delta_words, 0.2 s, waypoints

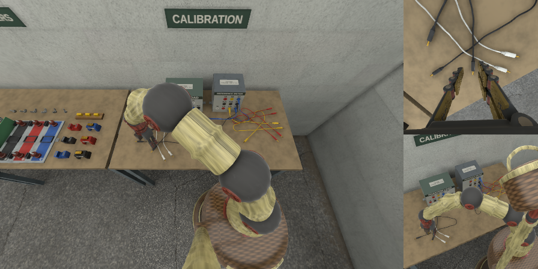R -306 846 390, 0 100 0, 84 1 -55, 34. Base. Camera 924, 0 88 47, 100 0 0

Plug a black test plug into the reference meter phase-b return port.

R right 6 down 18 away 1 cw 1 close 13 B500500500
